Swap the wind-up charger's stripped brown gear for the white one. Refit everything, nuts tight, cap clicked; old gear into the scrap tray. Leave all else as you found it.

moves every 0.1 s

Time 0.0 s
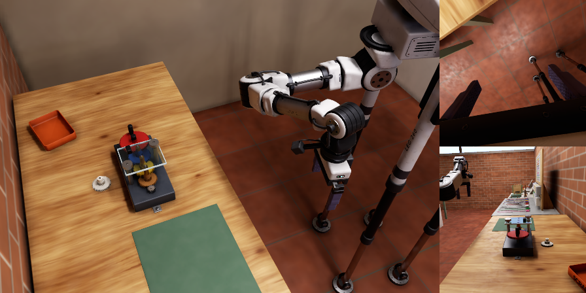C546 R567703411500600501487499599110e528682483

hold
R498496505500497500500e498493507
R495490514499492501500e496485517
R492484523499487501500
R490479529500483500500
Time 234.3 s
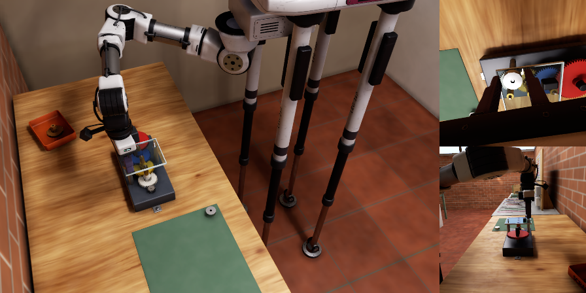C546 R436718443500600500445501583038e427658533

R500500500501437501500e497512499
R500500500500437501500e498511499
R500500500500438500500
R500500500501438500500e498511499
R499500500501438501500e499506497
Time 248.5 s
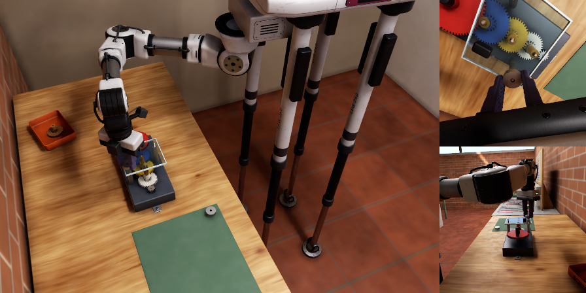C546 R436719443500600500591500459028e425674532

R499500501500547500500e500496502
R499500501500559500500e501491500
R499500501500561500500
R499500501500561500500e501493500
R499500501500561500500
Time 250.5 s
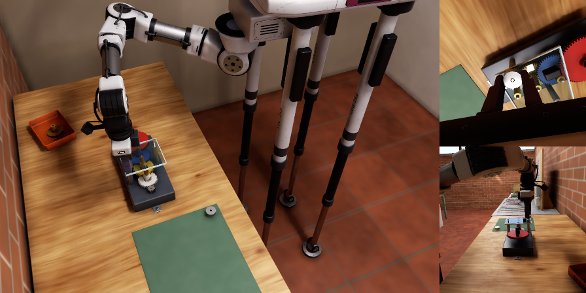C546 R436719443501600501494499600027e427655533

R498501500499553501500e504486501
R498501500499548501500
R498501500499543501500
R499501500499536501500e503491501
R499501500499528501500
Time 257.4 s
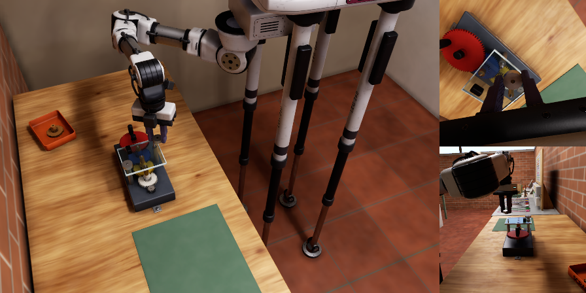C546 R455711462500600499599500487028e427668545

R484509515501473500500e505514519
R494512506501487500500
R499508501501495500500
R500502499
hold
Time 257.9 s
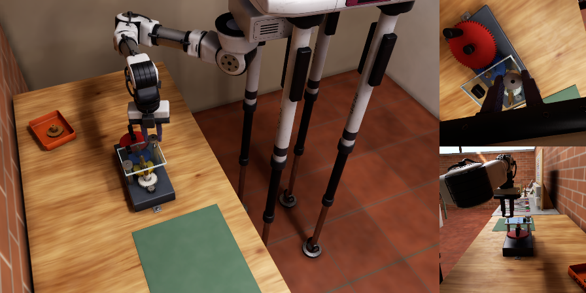C546 R453714465500600500600500506028e428673550

hold
R500500500
R500501500
R501503500
R501505500
R500505500
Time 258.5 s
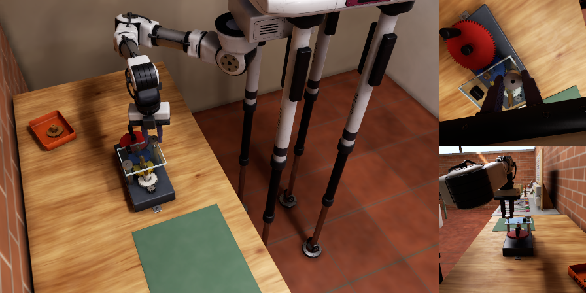C546 R453716465500600500600500506028e428673550

R500505500
R500505500
R500505500
R500504500
R500502500
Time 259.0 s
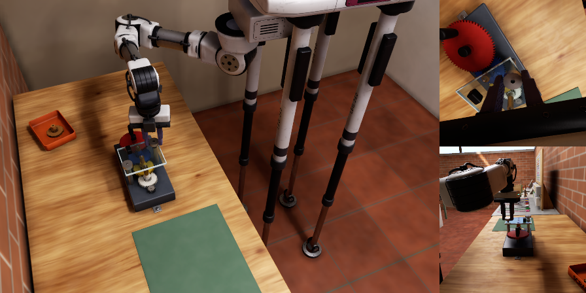C546 R453718465500600500600500506028e428675550

hold
hold
R500501500499525500500
R500501500499549500500e502489503
R500502500499560500500
R500502500500561500500e502485501
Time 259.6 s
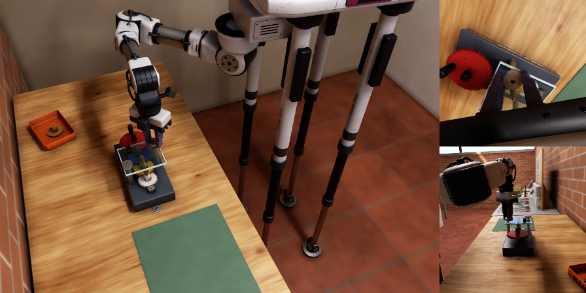C546 R453718465500600499583500444028e429672551

R500502500500562499500
R500502500500562499500e502485502
R500502500500562499500
R500502500499562500500e503485502
R500502500499561500500
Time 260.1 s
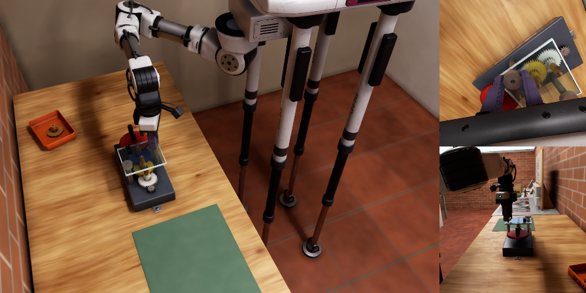C546 R453718465500600500486500401028e430664552

R500502500499561499500e504484502
R500502500499561499500
R500502500500561499500e504482501
R500502500500561499500
R500502500500562500500e505480500
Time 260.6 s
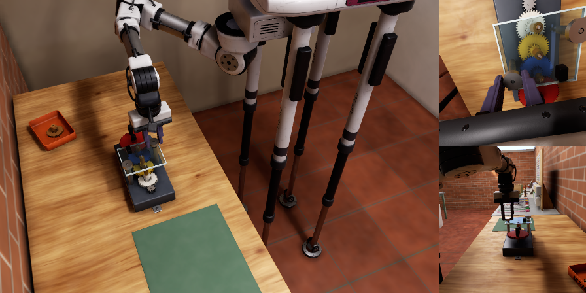C546 R453718465500600500410500457028e432655553

R500502500500562500500
R501502500500561499500e506480499
R501502500499561499500e502496500
R501502500499561499500
R501502500499561499500e500502500
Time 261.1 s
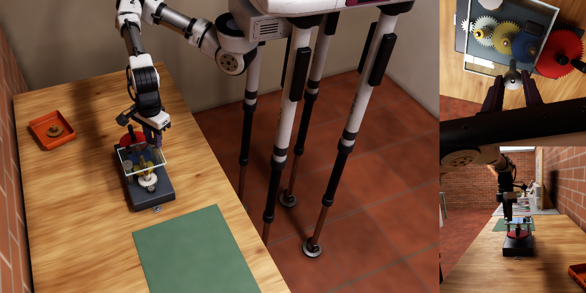C546 R452718465499600500428500569028e434649553

R501502500500561499500e499502499
R501502500499561499500
R501502500499562499500e499504501
R501502500499562499500
R501502500499561499500
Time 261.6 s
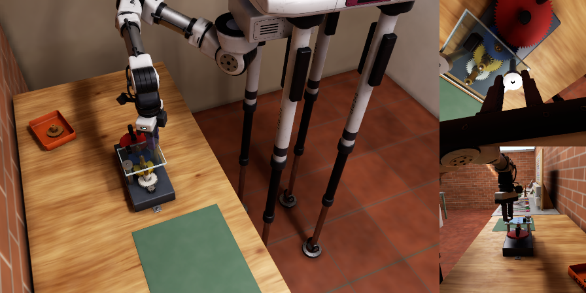C546 R452718465500600500529500596028e434649552

R501502500499561499500e501499501
R501502500499557500510e499504501
R501502500499537500500
hold
R501502500500503500500
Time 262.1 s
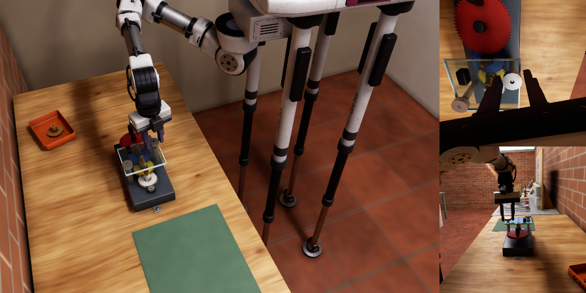C546 R453719465500600500582500558038e434648553

R500501499500500500500
hold
hold
hold
R500500501500475500500
R500500501500450500500
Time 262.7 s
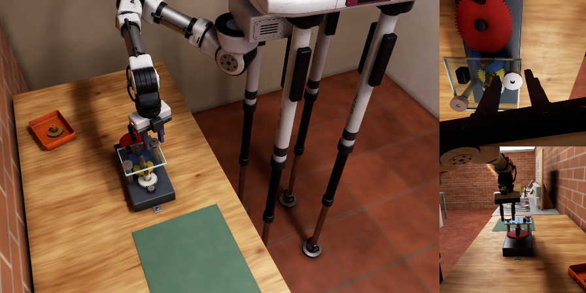C546 R453719465500600500574500567038e434649553

R500499500500439500500e494520501
R499499500500438501500
R499499500501437501500e495517499
R500500500501437501500
R500500500501438500500e496515498
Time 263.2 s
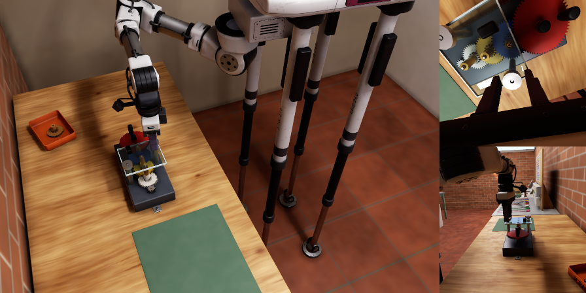C546 R452718465500600500472500596038e431660553

R500500500500438500500
R500500500500438501500
R500500500500437501500e497516499
R500500500501437501500
R500500500501438501500
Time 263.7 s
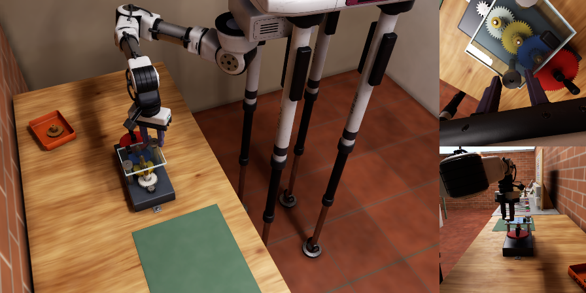C546 R452718465500600499401500516038e429668552

R500501500501438501500e498513497
R499500500501437500500
R500500500501437500500e499510497
R500500500500438500500e501498500
R500500500500438501500e501492502
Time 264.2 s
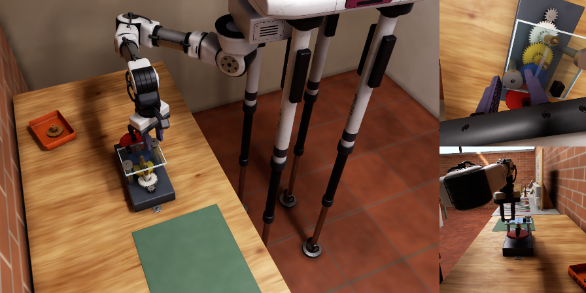C546 R452719465500600500443500418038e429673551

R500499500500438501500
R501501500500437501500e499509499
R500501500501437501500e500498499
R500500500501437501500e501490500
R500500500501442500462
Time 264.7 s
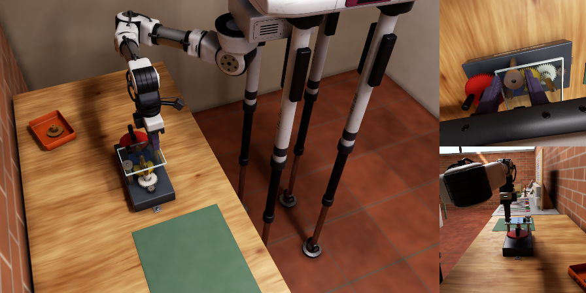C546 R453718465500600500550500413038e429672551

R499499500500463500500e500503500
hold
R500500500500498500500
R500501500500500500500
hold
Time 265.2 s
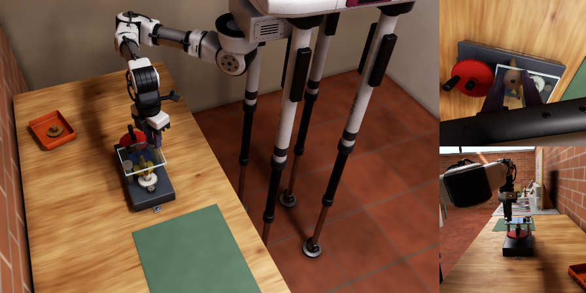C546 R453718465500600500575500434027e429673551

R499501501500504500500
R499501501500525500500
R499501501500548500500e501490503
R499501501500561500500
R499501501500563499500e503483502
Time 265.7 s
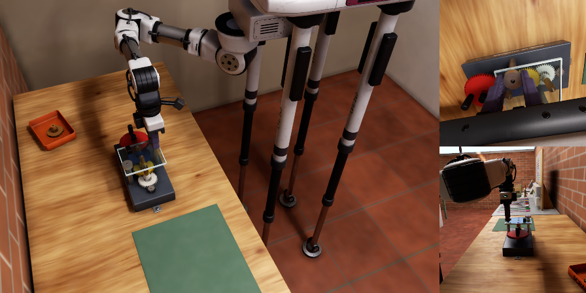C546 R453718465500600500529500404027e429669551

R499501501499564499500
R499501501499564500500
R499501501499564500500e504484503
R499501501499563500500
R499501501499563500500e505481503
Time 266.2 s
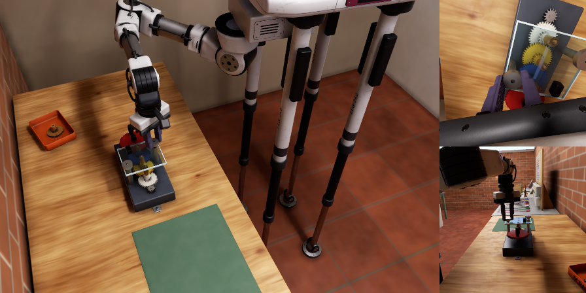C546 R453718465500600500426500432027e430661552

R499501501499564500500
R500501501499564500500e505482503
R500501501499564500500e506480502
R500501501499564500500
R500501501500564499500e507479500
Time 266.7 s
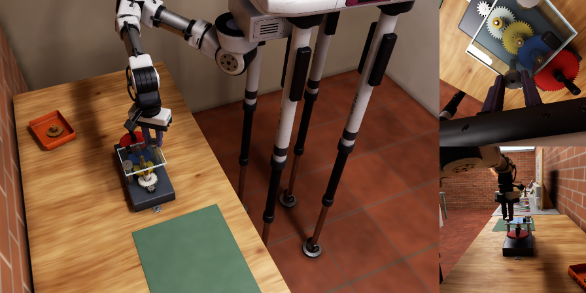C546 R453718465500600500407500538027e433652553

R500501501500563499500e503492501
R500501501499563499500e501500502
R500501501499564499500e500502501
R500501501499564499500e500503500
R500501501499564499500
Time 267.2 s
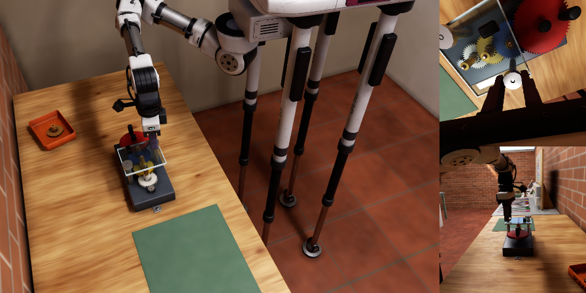C546 R452718465500600500494500600027e434649552

R500501501499563500500e500502502
R500501501499563500500
R500501501499560500511
R500501501499539500500
R500501501499516500500
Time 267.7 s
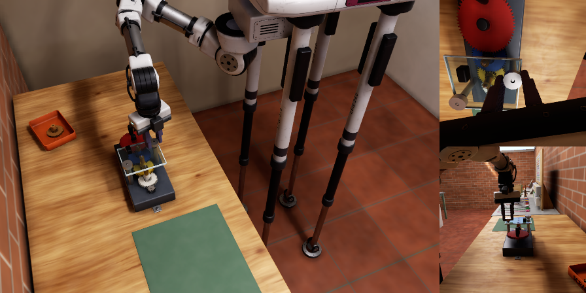C546 R452718465500600500580500560031e435646552

hold
hold
hold
R500500499500475500500
R500500499500450500500
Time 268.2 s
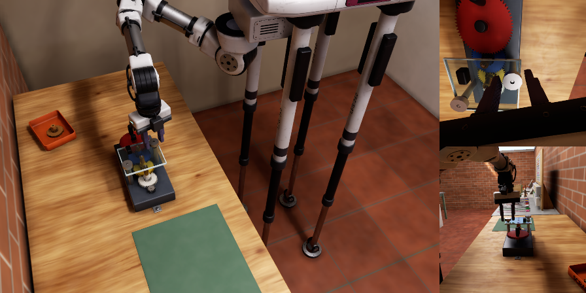C546 R453718465500600500574500567038e434648553

R499500500500439500500
R499500500501438501500e494518499
R500500500501437501500
R501500499501437501500e495515498
R500500499500438500500
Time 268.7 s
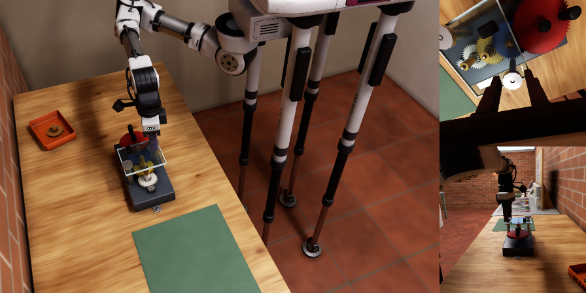C546 R453718465500600500472500596038e431658553

R499500500500438500500
R500500500501438500500e496516499
R500500500501437501500
R500500500500437501500e498513498
R500501500500438501500
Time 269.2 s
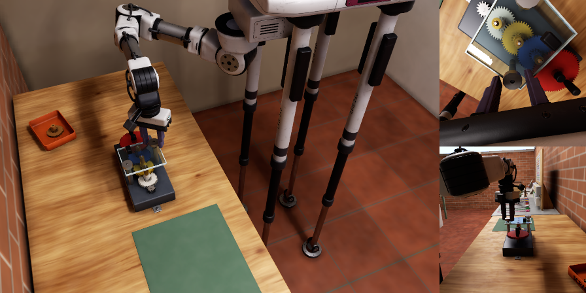C546 R452718465500600500401500516038e429667552

R500500501501438501500
R500500500501438501500e498512496
R500500499500437500500
R500500500500437500500e499511499
R500500500501438501500e500494502
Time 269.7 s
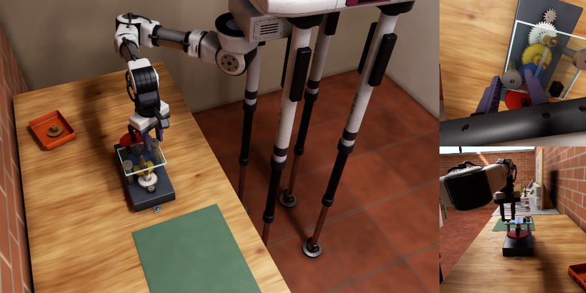C546 R452718465500600499443500418038e429674551

R500500500501438501500e500491501
R500500500501437501500
R500500500500437500500e500510499
R500501500500438500500e501497502
R500500500500442501462e501491503
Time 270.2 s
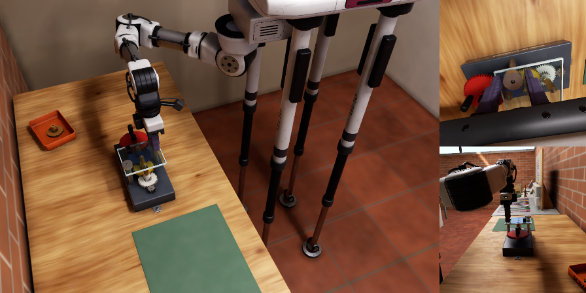C546 R452719465500600500549500413038e429674551

R500499500500462501500
hold
hold
R499500500
hold
R499500500500504500500
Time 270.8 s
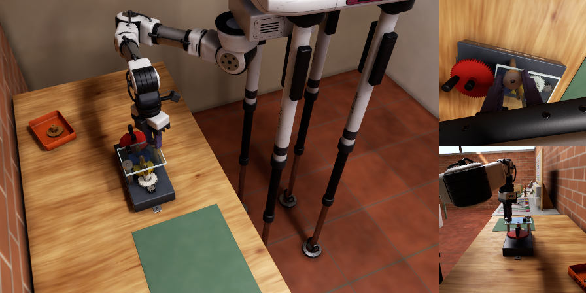C546 R453719465500600500575500434028e429672551

R499500500500525500500e501493501
R499500500500548500500
R499500500500561499500e502486503
R499500500499564499500
R499500500499564500500e503484504
